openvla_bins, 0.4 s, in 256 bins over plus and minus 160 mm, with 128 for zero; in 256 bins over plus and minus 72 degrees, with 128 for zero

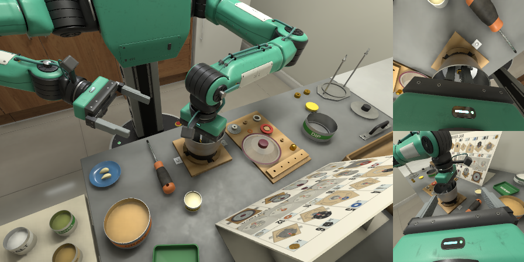R -147 -39 523, 92 38 8, -23 71 -67, 110. L 11 40 618, -5 67 74, -83 -45 34, 15. Base. Camera 550, 6 -67 -74

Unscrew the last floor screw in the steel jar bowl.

128 128 128 128 128 128 255 128 130 129 128 128 128 0 128 128 128
